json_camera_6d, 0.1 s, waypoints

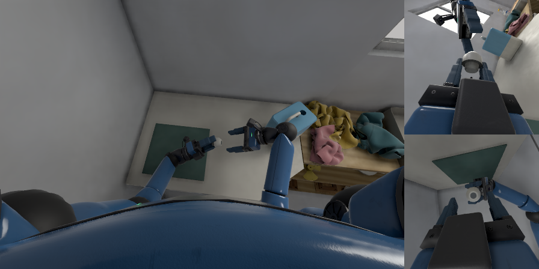R 126 30 773, -77 17 61, -14 89 -42, 72. L 57 32 808, 90 -40 -15, 34 46 82, 43. Camera 904, 0 -45 -89
{"right": {"position": [0.126, 0.030, 0.773], "rotation": [0.619, 0.416, 0.666, -0.145, 0.894, -0.424], "gripper": 0.072}, "left": {"position": [0.057, 0.032, 0.808], "rotation": [0.259, 0.791, -0.555, 0.343, 0.462, 0.818], "gripper": 0.043}}

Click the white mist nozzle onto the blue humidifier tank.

{"right": {"position": [0.126, 0.030, 0.773], "rotation": [0.626, 0.407, 0.665, -0.143, 0.898, -0.415], "gripper": 0.072}, "left": {"position": [0.065, 0.028, 0.805], "rotation": [0.297, 0.764, -0.572, 0.394, 0.448, 0.803], "gripper": 0.036}}
